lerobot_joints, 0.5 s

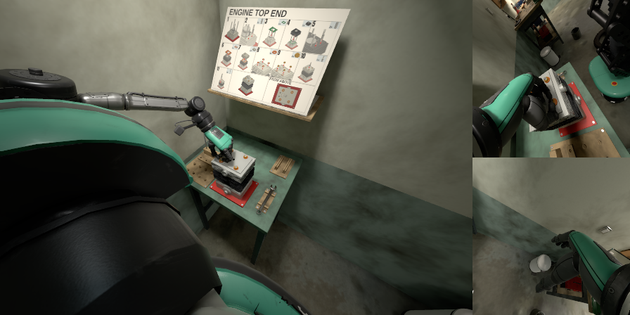R joints 18 72 28 113 77 -103 14, 378 -440 493, 0 0 -100, 100 0 0, 96, tips 15 -12 123, 21 106 124, 4 106 125, -13 107 122, -28 104 102. L joints 51 94 -72 101 129 -60 -88, 339 395 189, 1 0 -100, -22 98 0, 2, tips 18 -34 106, 18 -58 107, 7 -43 70, -10 -40 63, -21 -40 56. Torso joints 407. Base. Head 43 45. Camera 64 55 642, 51 48 -71, 68 -73 -1
{"right_j1.pos": 17.8, "right_j2.pos": 72.4, "right_j3.pos": 28.2, "right_j4.pos": 112.5, "right_j5.pos": 77.3, "right_j6.pos": -103.1, "right_j7.pos": 13.8, "right_grip.pos": 100, "right_thumb_x.pos": 14.9, "right_thumb_y.pos": -12.0, "right_thumb_z.pos": 123.1, "right_index_x.pos": 21.1, "right_index_y.pos": 105.6, "right_index_z.pos": 124.2, "right_middle_x.pos": 3.9, "right_middle_y.pos": 106.3, "right_middle_z.pos": 125.3, "right_ring_x.pos": -12.6, "right_ring_y.pos": 106.7, "right_ring_z.pos": 121.6, "right_little_x.pos": -28.2, "right_little_y.pos": 104.4, "right_little_z.pos": 102.2, "left_j1.pos": 50.5, "left_j2.pos": 94.0, "left_j3.pos": -72.2, "left_j4.pos": 101.3, "left_j5.pos": 128.9, "left_j6.pos": -59.7, "left_j7.pos": -88.1, "left_grip.pos": 2, "left_thumb_x.pos": 17.8, "left_thumb_y.pos": -33.9, "left_thumb_z.pos": 105.6, "left_index_x.pos": 18.4, "left_index_y.pos": -58.0, "left_index_z.pos": 107.5, "left_middle_x.pos": 6.6, "left_middle_y.pos": -43.4, "left_middle_z.pos": 70.5, "left_ring_x.pos": -9.8, "left_ring_y.pos": -40.0, "left_ring_z.pos": 62.8, "left_little_x.pos": -21.1, "left_little_y.pos": -39.5, "left_little_z.pos": 56.2, "t1.pos": 406.9, "forward.pos": 0.0, "left.pos": 0.0, "turn_left.pos": 0.0, "pan.pos": 43.0, "tilt.pos": 44.9}

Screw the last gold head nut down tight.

{"right_j1.pos": 17.8, "right_j2.pos": 72.4, "right_j3.pos": 28.1, "right_j4.pos": 112.5, "right_j5.pos": 77.3, "right_j6.pos": -103.0, "right_j7.pos": 13.9, "right_grip.pos": 100, "right_thumb_x.pos": 14.9, "right_thumb_y.pos": -12.0, "right_thumb_z.pos": 123.1, "right_index_x.pos": 21.1, "right_index_y.pos": 105.6, "right_index_z.pos": 124.3, "right_middle_x.pos": 3.9, "right_middle_y.pos": 106.3, "right_middle_z.pos": 125.3, "right_ring_x.pos": -12.6, "right_ring_y.pos": 106.7, "right_ring_z.pos": 121.6, "right_little_x.pos": -28.2, "right_little_y.pos": 104.3, "right_little_z.pos": 102.2, "left_j1.pos": 52.7, "left_j2.pos": 82.8, "left_j3.pos": -68.6, "left_j4.pos": 91.5, "left_j5.pos": 121.9, "left_j6.pos": -82.9, "left_j7.pos": -108.2, "left_grip.pos": 0, "left_thumb_x.pos": 17.6, "left_thumb_y.pos": -38.6, "left_thumb_z.pos": 103.5, "left_index_x.pos": 19.4, "left_index_y.pos": -51.0, "left_index_z.pos": 104.5, "left_middle_x.pos": 6.6, "left_middle_y.pos": -43.5, "left_middle_z.pos": 64.5, "left_ring_x.pos": -9.6, "left_ring_y.pos": -40.9, "left_ring_z.pos": 57.1, "left_little_x.pos": -20.8, "left_little_y.pos": -40.1, "left_little_z.pos": 52.1, "t1.pos": 406.8, "forward.pos": 0.0, "left.pos": 0.0, "turn_left.pos": 0.0, "pan.pos": 43.0, "tilt.pos": 44.9}
